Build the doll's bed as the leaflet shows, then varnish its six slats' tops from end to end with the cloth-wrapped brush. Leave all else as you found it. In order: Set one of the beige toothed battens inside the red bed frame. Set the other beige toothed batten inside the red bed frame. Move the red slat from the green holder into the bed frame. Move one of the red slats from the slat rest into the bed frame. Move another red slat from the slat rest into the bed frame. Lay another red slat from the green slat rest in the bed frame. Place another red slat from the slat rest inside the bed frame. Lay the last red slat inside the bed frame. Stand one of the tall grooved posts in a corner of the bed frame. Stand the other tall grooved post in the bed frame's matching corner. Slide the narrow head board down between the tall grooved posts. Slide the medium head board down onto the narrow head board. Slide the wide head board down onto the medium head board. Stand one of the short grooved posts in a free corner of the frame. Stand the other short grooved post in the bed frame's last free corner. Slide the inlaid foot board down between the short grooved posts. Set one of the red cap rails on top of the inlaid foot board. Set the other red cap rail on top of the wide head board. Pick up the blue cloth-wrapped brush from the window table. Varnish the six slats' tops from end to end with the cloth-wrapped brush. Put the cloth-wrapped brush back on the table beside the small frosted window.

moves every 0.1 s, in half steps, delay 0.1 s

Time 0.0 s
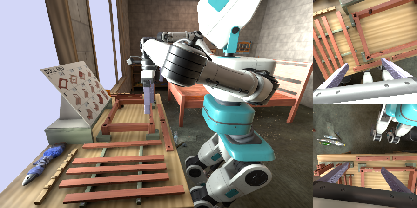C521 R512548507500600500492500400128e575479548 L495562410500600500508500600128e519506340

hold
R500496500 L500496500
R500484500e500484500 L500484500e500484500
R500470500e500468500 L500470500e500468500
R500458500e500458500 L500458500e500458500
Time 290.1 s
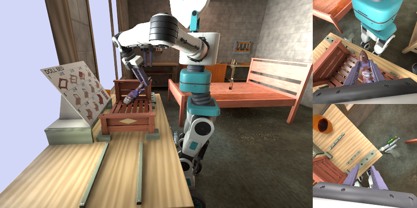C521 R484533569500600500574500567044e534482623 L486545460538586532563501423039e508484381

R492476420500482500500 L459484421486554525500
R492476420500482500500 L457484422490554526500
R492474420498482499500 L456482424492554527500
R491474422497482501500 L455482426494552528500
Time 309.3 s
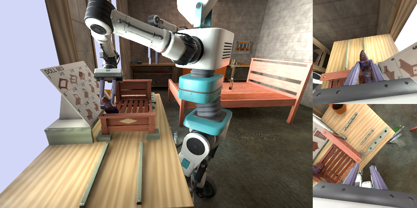C521 R497523516500600500580500560044e554472563 L446556406505576435400500492039e460474383

L511506472539502510500e554572368
L509514465543502512500e576602360
L510514463543504512500
L509512452541502509500e609630398
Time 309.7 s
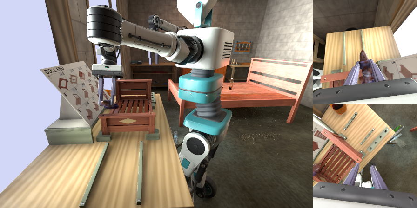C521 R497523516500600500580500560044e554473563 L448556401497591459400494493039e472488357

L505510429537500503500e627618417
L502508404531500497500e630582438
L498506392522500493500e607536459
L492504384511500487500e575488471
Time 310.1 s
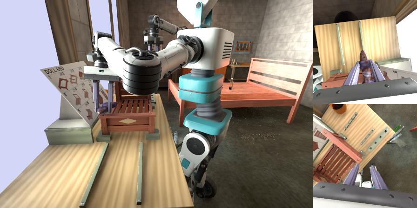C521 R497523516500600500580500560044e554472563 L449558389494599485401492493039e498513338

L489502381502500484500e544454478
L485500381498498482500e520440486
L480502382498498482500e505438493
L470510386498500482500e480444501
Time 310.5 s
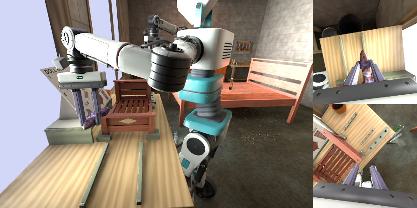C521 R497523516500600500580500560044e554473563 L447559360505600492400505492039e510506333

L449526402499500487500e455466511
L429544428500500494500
L411560469503500503500
L401570503505500510500
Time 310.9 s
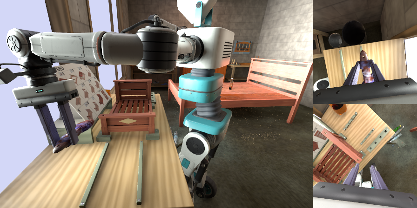C521 R497523516500600500580500560044e554472563 L437564338515599493401515492039e501498335

L398572528505500515500
L399572541504500517500
L399572547504502517500
L403572547507500515500
